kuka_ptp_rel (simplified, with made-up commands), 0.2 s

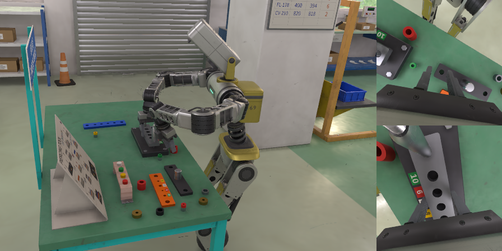R joints 78 31 -86 106 -101 90 -26, 406 -85 55, 0 0 -100, 98 18 0, 55. L joints 100 53 -106 118 -68 81 -93, 322 171 104, -31 -16 -94, -45 89 0, 36. Torso joints 416. Base. Camera 505 1631 861, -16 -90 -40, -99 15 6

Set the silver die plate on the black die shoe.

R: PTP_REL {A1 -1.06, A2 -0.04, A3 -0.76, A4 -0.35, A5 -1.24, A6 -1.05, A7 -0.16}
R: GRIP(44.5)
